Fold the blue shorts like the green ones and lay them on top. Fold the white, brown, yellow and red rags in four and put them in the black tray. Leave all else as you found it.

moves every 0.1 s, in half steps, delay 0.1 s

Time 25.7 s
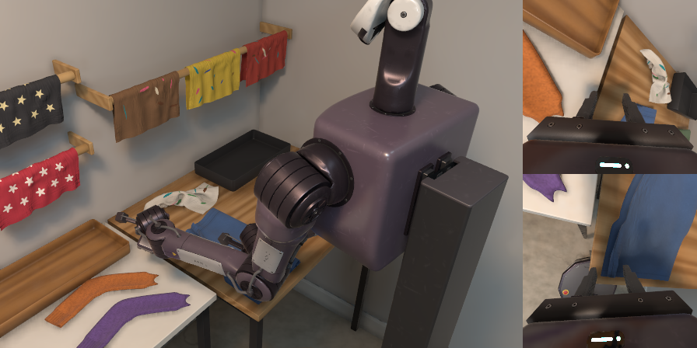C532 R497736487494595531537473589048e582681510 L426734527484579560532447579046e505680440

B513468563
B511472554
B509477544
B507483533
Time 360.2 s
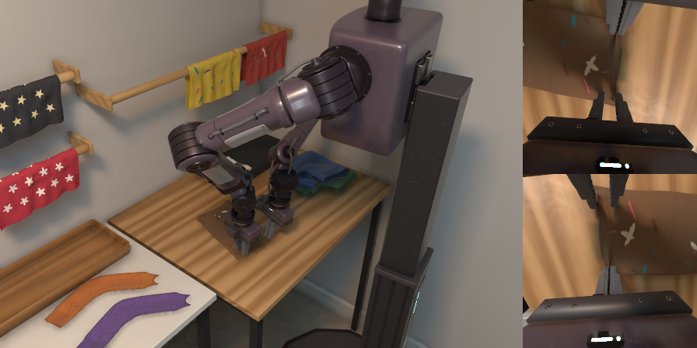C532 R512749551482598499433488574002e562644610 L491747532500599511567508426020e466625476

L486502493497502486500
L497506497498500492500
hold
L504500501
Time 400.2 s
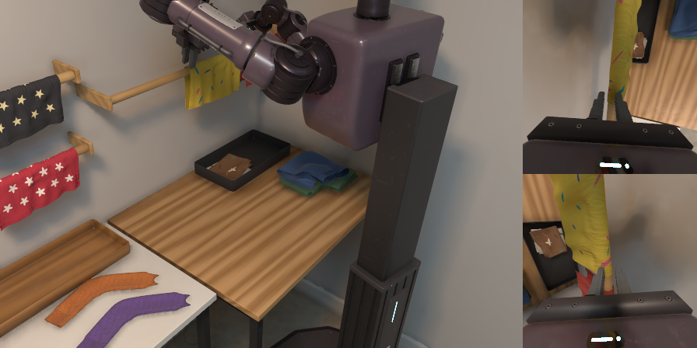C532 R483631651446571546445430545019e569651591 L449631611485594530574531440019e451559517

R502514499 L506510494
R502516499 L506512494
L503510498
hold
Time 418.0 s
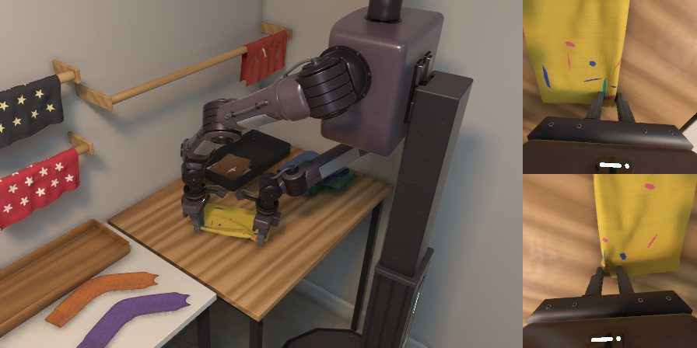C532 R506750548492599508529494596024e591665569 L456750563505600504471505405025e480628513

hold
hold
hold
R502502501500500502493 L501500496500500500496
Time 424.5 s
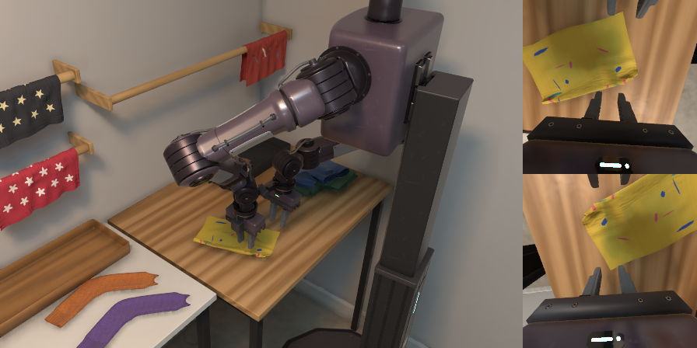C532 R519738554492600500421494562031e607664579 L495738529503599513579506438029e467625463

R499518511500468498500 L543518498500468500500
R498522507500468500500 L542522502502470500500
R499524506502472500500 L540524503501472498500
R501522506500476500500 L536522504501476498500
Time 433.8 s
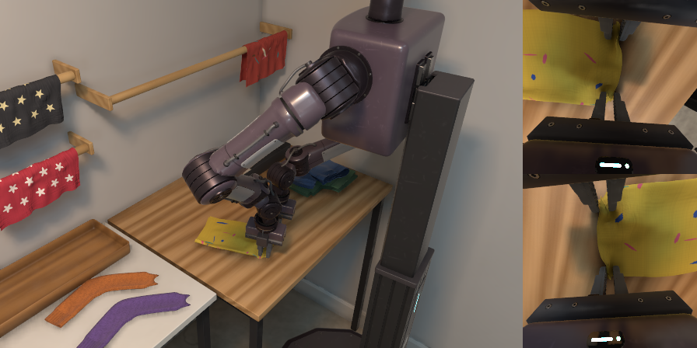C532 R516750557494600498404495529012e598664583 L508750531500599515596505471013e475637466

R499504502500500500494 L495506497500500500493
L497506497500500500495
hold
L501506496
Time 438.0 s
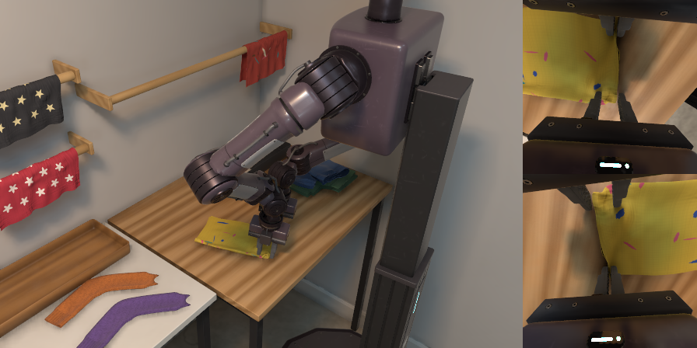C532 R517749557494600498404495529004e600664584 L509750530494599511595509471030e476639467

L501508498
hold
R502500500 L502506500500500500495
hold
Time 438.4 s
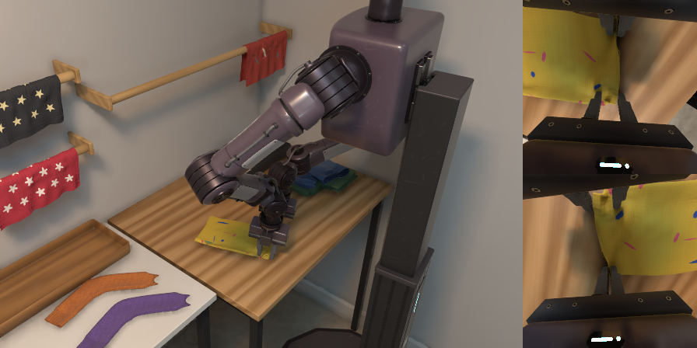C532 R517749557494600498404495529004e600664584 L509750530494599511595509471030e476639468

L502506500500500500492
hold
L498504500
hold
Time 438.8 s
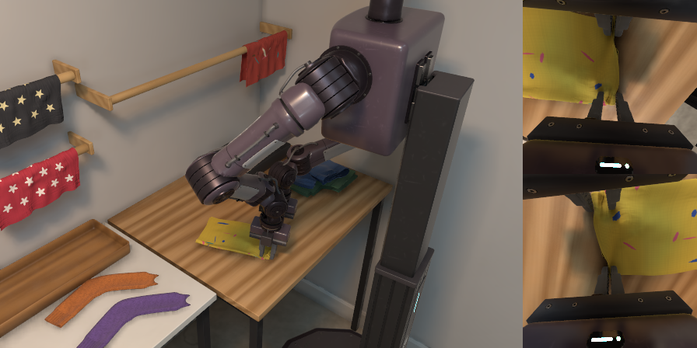C532 R517749557494600498404495529004e600664584 L510750530495599510595508471022e476639468

L494504501502500501496
L492504502
L490504502501500504492
L488504503
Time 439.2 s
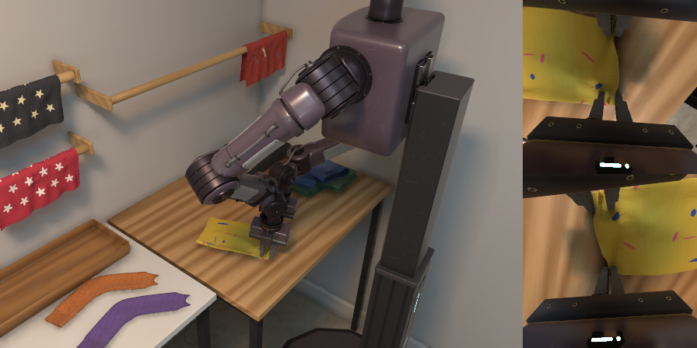C532 R517750557494600498404495529004e600664584 L509750530495599511595508471012e476639468

L494504499
L492504500
L490504502
hold
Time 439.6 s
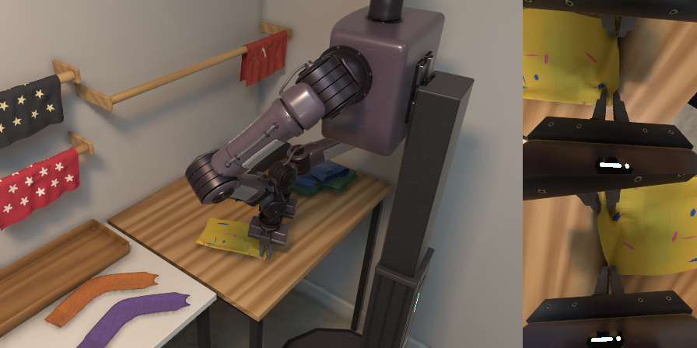C532 R517749557494600498404495529004e600664584 L509750531494599511595509471011e476639468

hold
L496504499500500500503
hold
hold
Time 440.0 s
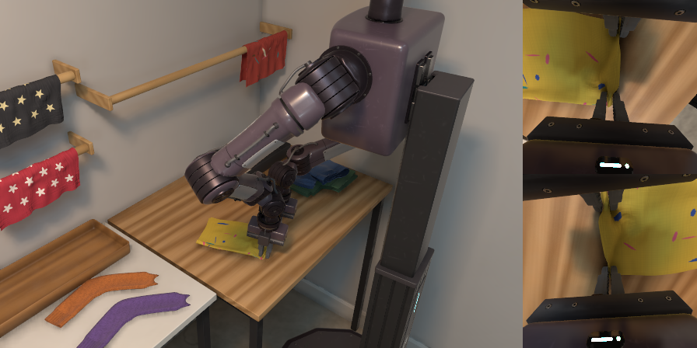C532 R517750557494600498404495529004e600664584 L508750531495599511595508471011e476639468

hold
L498504499500500502503
L501504498500500502497
hold
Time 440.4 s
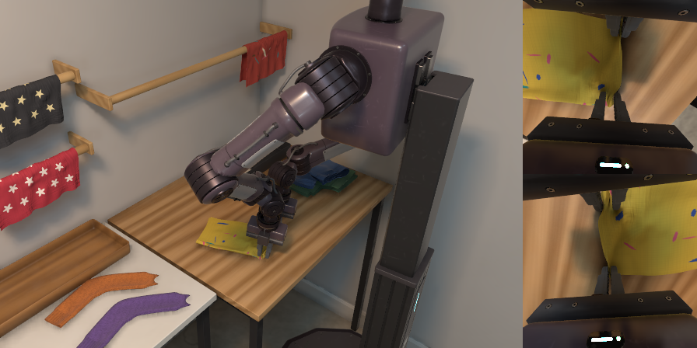C532 R517750557494600498404495529004e600664584 L507750531494599511595509471014e476639468

hold
L498504499500500500493
L494504499500500500494
L496506499
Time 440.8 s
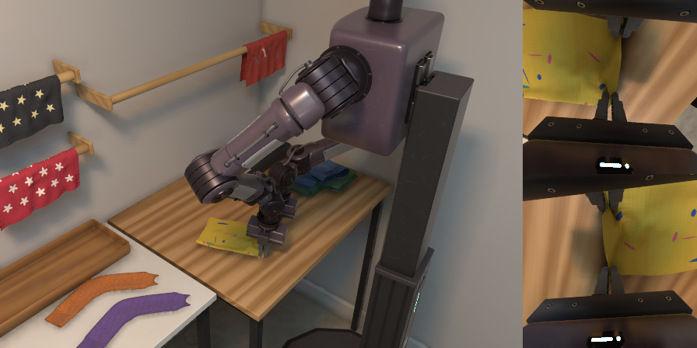C532 R517749557494600498404495529004e600664584 L507750531494599511595509471005e476639468

hold
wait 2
R500498500 L498500499
R496494501 L498492499
R495484503 L497482497
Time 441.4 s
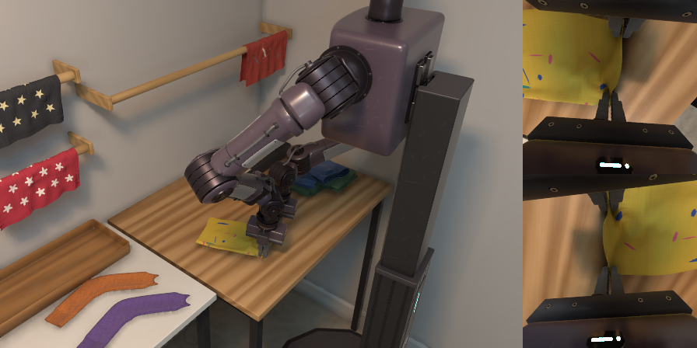C532 R517749557494600498404495529004e600664584 L507750531494599511595509471004e476639468

R493476504 L497474497
R491470504 L496468499
R491470506 L494466499e488484495
R495480503 L496478499e490488500
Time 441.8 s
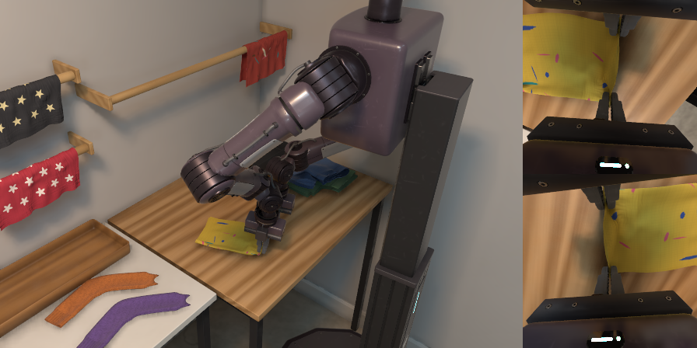C532 R515745557494600498404495529004e600664582 L506745531494599511595509471004e474637466

hold
hold
hold
R494488508501500504500 L494488508501500504500
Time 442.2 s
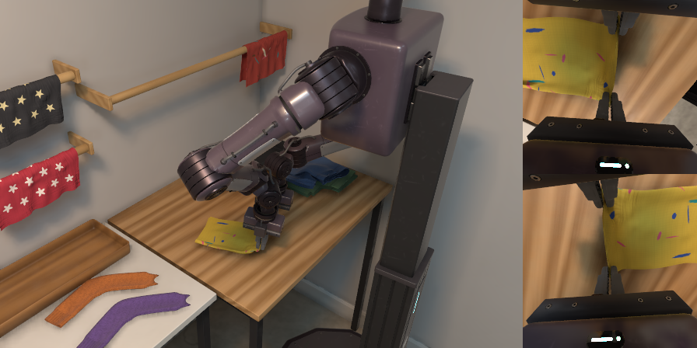C532 R514742558494600498404495529004e600665581 L505742531494599511595509471004e473635466

R483476516502502508500 L483476516502500508500
R473464525503502514500 L471462526504502509500
R465454533506502515500 L465454533505502513500
R464448536506502517500 L462450536506502515500
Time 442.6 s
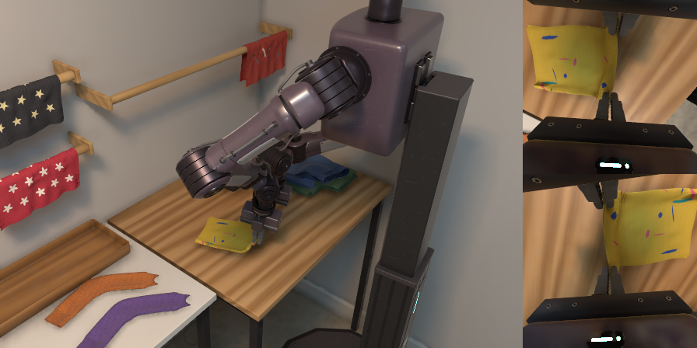C532 R510738561488599499405489529004e600664583 L501737534490599513594514470004e472634466

R464448536504502517500 L465448535505502513500
R466450537504502517500 L464448538506502515500
R464450536504502517500 L464450538506502515500e489484521
R464450538504502517500 L464450538504502516500e487484524
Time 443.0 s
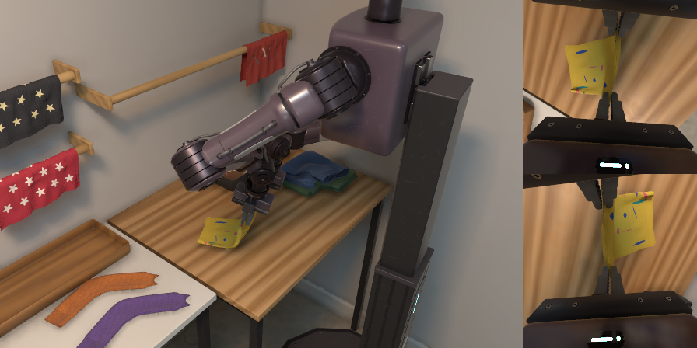C532 R502726569476597503408476530004e601663588 L492726543479596518592526470004e470631468

R464450538504502517500 L464448540504502516500e492488525
R466450539506502517500 L467448541506502515500e494490524
R469448541506502517500 L469450541506500515500e494490526
R471448540506500515500e497496513 L469448541506500517500
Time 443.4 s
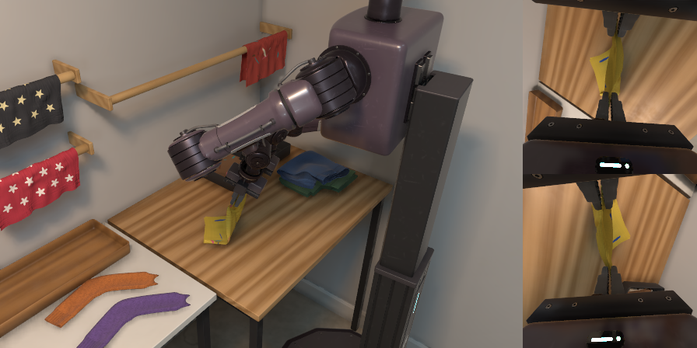C532 R493715578463593507412463530004e600661593 L484715552469592522588537469004e467627473

R471448542506500515500e495496512 L469450541504500517500
R469450543506500517500e494496516 L469450543504500517500
R468448545506502517500e493492520 L470448545506500517500
R472452544506502515500 L470450545506502517500
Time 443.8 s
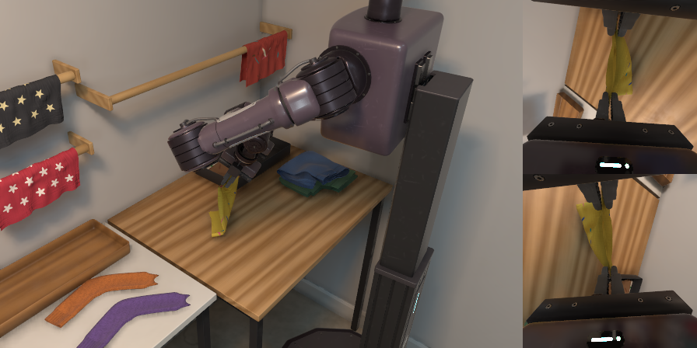C532 R486704587452587511418451529004e600660597 L477704561457587526582549471004e467626480

R472452544506500515500 L470452545506502515500
R472452546503500514500 L472454544503500514500
R473452548503500512500 L470452546503500512500
R473456548503500512500 L471454548504500509500
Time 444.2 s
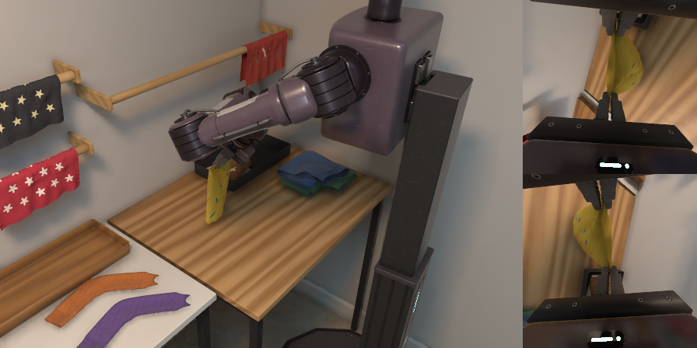C532 R479693598443581515424441527004e598659600 L470693572448580529576559473004e467624487

R471456548502500510500 L473454548504500509500
R473456550502502510500 L473454550502502510500e497474540
R475456549502502510500 L475456549502502510500
R479460547504500507500 L479460547504500507500
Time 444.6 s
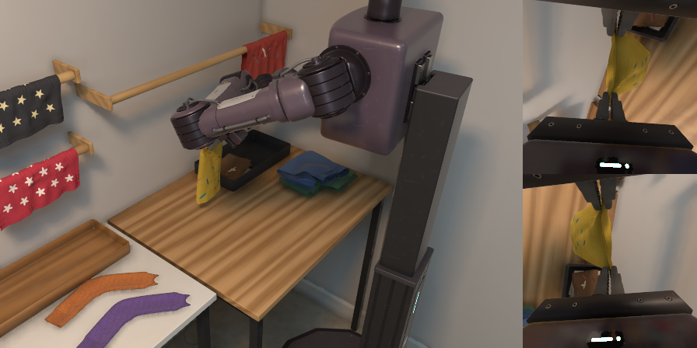C532 R473684609437576516429435527004e594658601 L463684583443576532571565474004e467620495

R483466541503500505500 L483466541504500507500
R487474530501500506500 L487474530
R490482519 L490482519501500504500
R498490509500500502500 L498490507
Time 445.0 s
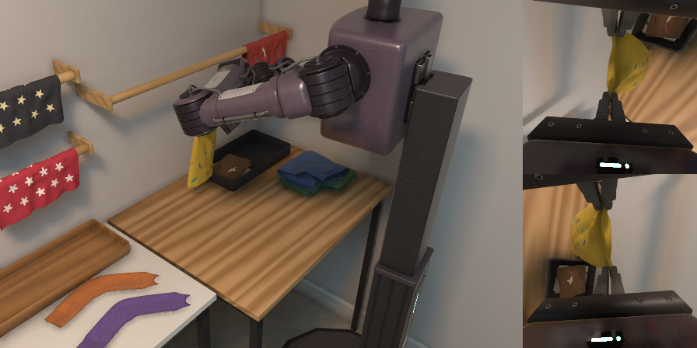C532 R468677619433572518432431526004e589657603 L459677593439572533568569475004e467617501

hold
R501498498
L501498496
hold
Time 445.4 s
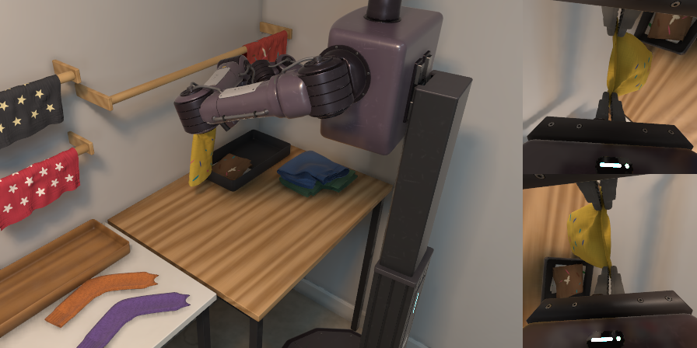C532 R468676620433572517433431525004e589657603 L458675594439572533567569475004e468616502

hold
L499498496
R501498496 L499498494
hold
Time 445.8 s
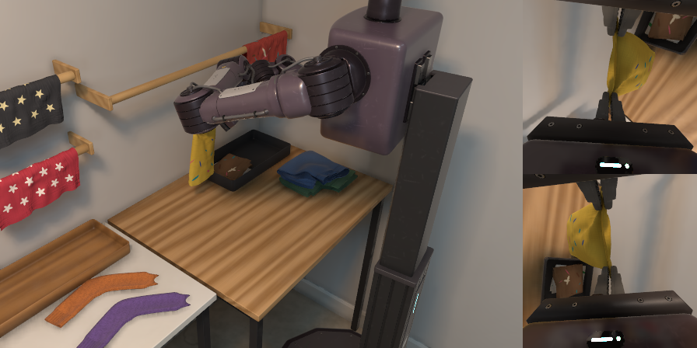C532 R468676620433572518433431525004e589657603 L458676594439572533567569475004e467616502

hold
hold
B501500495
B503502483
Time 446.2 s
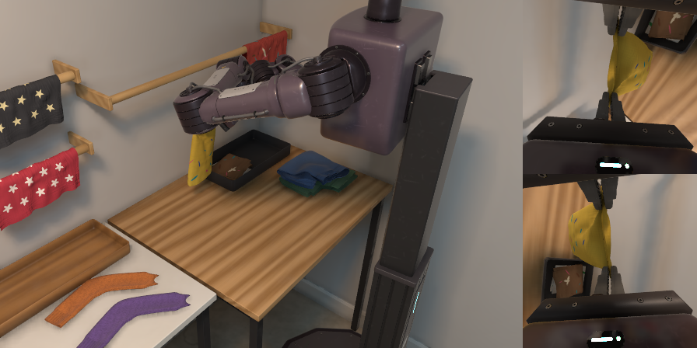C532 R468676620433572518433431525004e589657603 L458676594439572533567569475004e467616502

B506504465
B508505450
B510506441
B511507438
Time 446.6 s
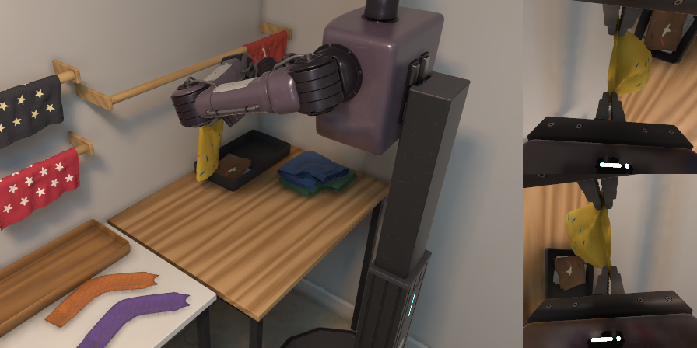C532 R476675630435572524435431532004e595657602 L463675605442572539565569469004e464616513

L503496497 B510506441
B508505450
B506504464
B503502481
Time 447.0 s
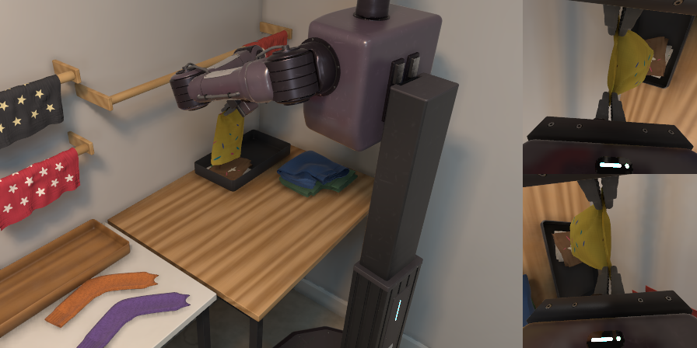C532 R493676647440572535442431543004e605657598 L476676625450572549558569457004e461616534

hold
hold
hold
hold
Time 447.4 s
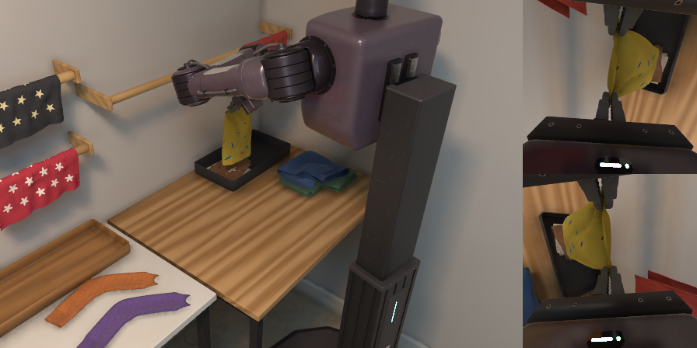C532 R497676649441572537444431545004e607657597 L480675628452572551557570456004e461616537

hold
hold
hold
hold
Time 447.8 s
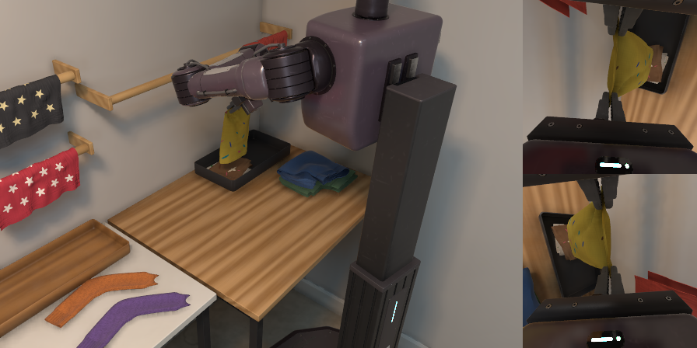C532 R497676650441572537444431545004e607657597 L479675628452572550557569456004e461616537

hold
hold
hold
R511506491500498500500 L514506489500498500500
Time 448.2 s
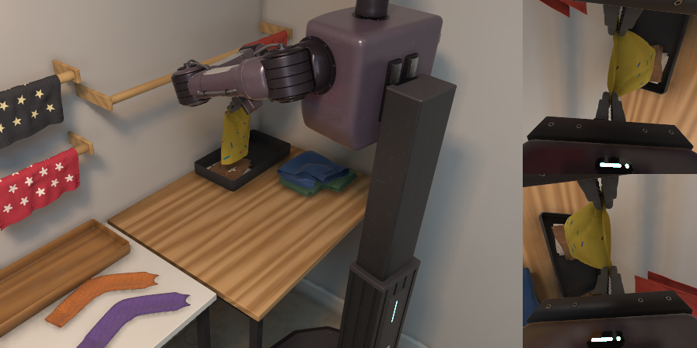C532 R497676649441572537444431545004e607657597 L479675628452572551557570456004e461616537

R519514486500496500500 L526514482500496500500
R521524485500494500500 L531524481500494500500
R517532490501492502500 L524534485500492500500
R503542501 L507542496
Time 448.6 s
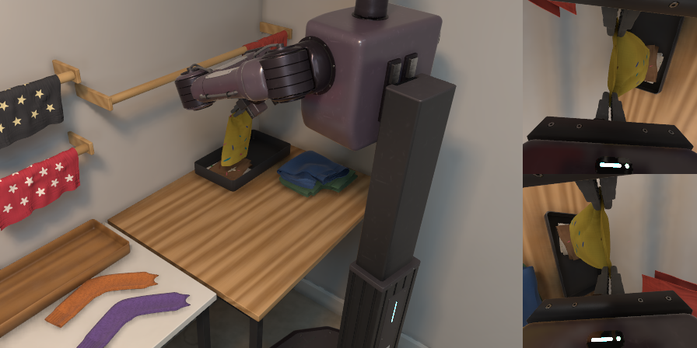C532 R500679647440572535442431543004e612657595 L484679625451572549558569457004e464620538

R486544511 L486544508
R474540516502502499500 L471540518500502500500
R468534517502504499500 L466534521502506499500
R469530519499504498500 L464530522501506497500
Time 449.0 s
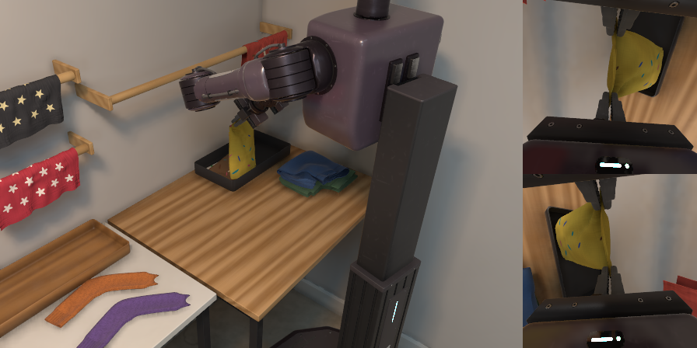C532 R498688650439572535442430542004e613657597 L482689627449572548559569458004e464620539

R472528520499504498500 L465530524499506498500
R472530520498504497500 L468530524498506497500
R471532522498504497500 L468528524498504497500
R470530523498504497500 L467530523498504497500e509490515
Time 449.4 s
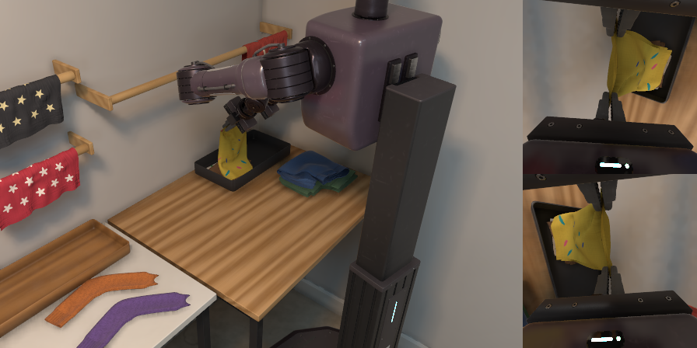C532 R491696655442573536442432544004e605656599 L474696633453573549558568455004e463616540

R470532521497504495500 L467532523497504495500e512494516
R469530522497502495500 L468530524497502495500
R469530522496500498500 L467530523497500495500
R468530524496502498500 L469530522497500495500
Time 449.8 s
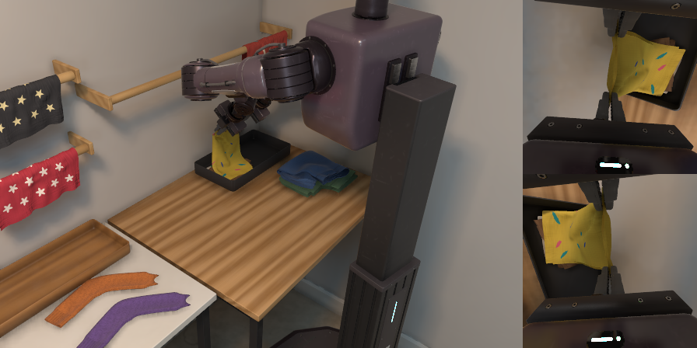C532 R484704661445576535440435547004e595654602 L467703639456576548559565452004e465616543

R470530523497500495500 L469530522498500497500
R472526520497500495500 L472526520498500497500
R475522517498500497500 L474522516498500497500
R482514513499500498500 L483516510498500497500
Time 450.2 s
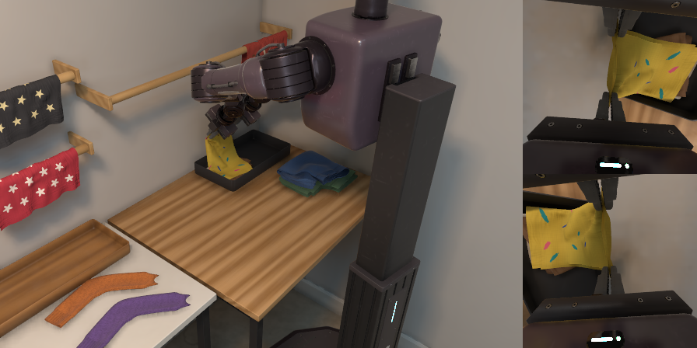C532 R477711666448579533439439550004e583649605 L460710645459578546561562451004e471619546

R490508506499500498500 L490510506
R496504500 L496502500
hold
hold
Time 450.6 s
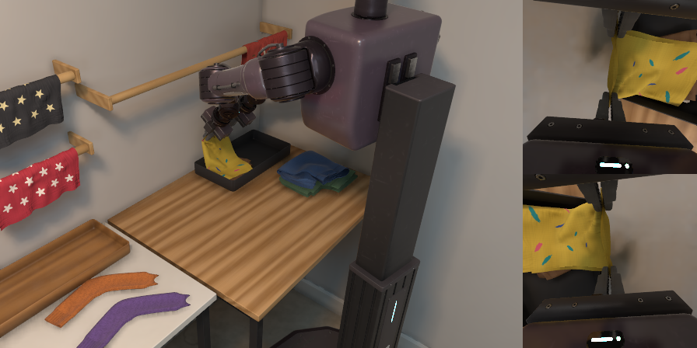C532 R474714669449580532438440550004e577646606 L457714648460579546562560450004e475621548

hold
L501498497
hold
hold
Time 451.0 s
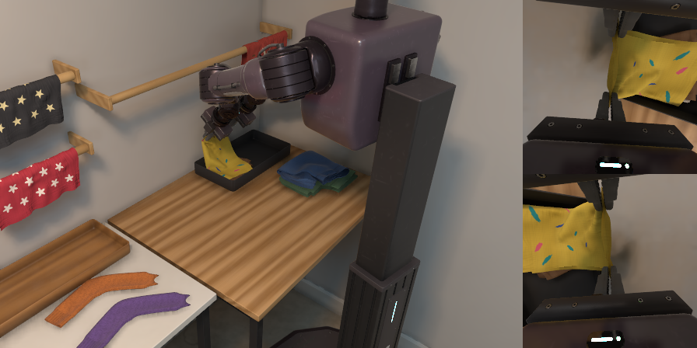C532 R474714669449580532438440550004e577646606 L456714648460579546562560450004e475621548

R502494496
hold
hold
hold
R500508500499506498500 L494504501499506498500
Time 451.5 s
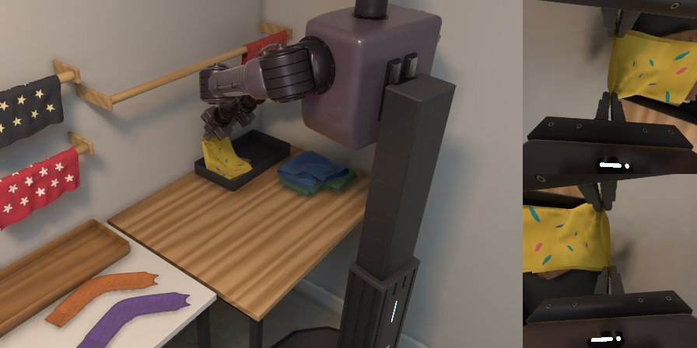C532 R474713669449580532438440550004e577646606 L457714648460579546562560450004e475621548

R500516500499512498500 L488514507498512497500
R507522493498514497500 L496524500498514497500
R517530485497512495500 L507528489496514498500
R523532476496510493500 L518530480495510496500
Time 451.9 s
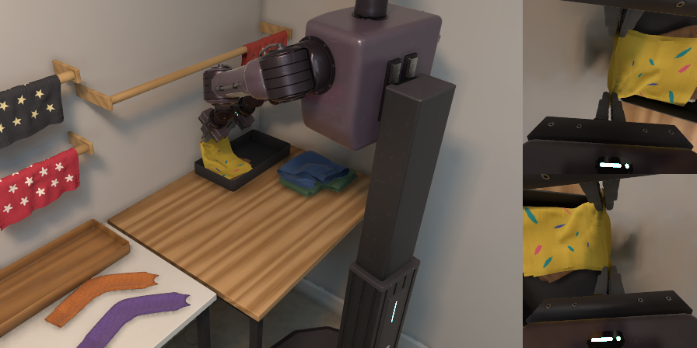C532 R474717669452581534440442555004e575646605 L455717649465581547560558445004e478622549

R529530471493506493500 L525530473493504493500
R531528469493502493500 L528528469492502491500
R532528471493502493500 L529526471492502491500
R532530471490502492500 L529530471490502492500
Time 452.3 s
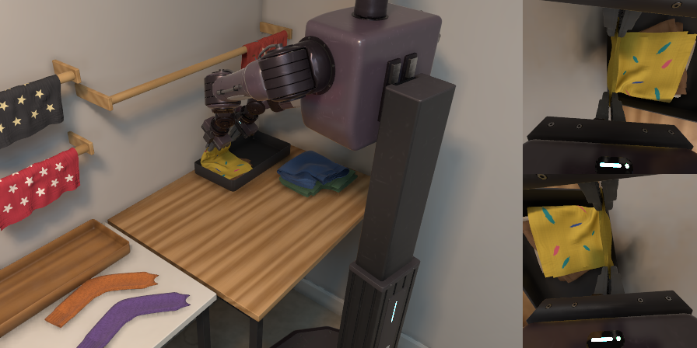C532 R479724664458585533440447560004e577649603 L460724644471585545560553439004e478625548

R528530473490502492500 L529530471491502494500
R529530471493502493500 L526528470493502493500
R528528469493502493500 L525528468493502493500
R531528469493502493500 L528526469493502493500
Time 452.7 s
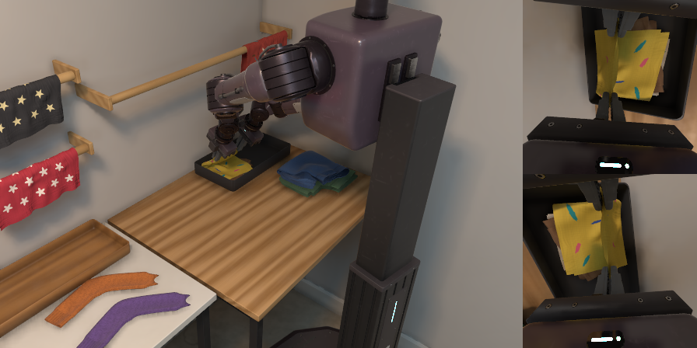C532 R486732658464589528438455565004e580651601 L466732639477589539562545435004e480628547

R529526471493502493500 L529524471493502493500
R527524472493500493500 L526522470493500493500
R523518476494500494500 L523518472494500494500
R519512481495500496500 L518512480495500496500
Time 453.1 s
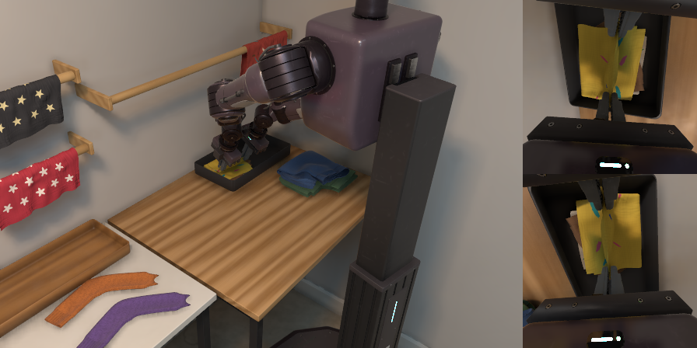C532 R492738651469592523437462568004e582653598 L471738633482592535563538432004e481630546

R512508485496500498500 L514508484495500496500
R507502493
hold
R501498497
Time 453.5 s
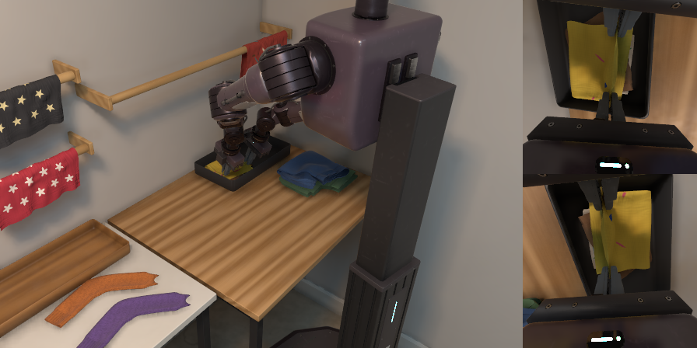C532 R495740649471594520436465569004e583654597 L474740630485594532564534431004e482631546

hold
hold
hold
L501496494e506496506
L503496493e503494505
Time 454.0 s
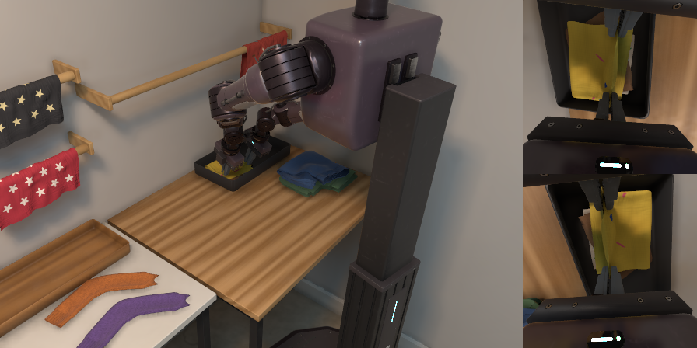C532 R495740649471594520436465569004e583654597 L474740630485594532564534431004e482631546

hold
hold
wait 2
R505498497 L501496494
R505498497500500500512 L503496493500500500512
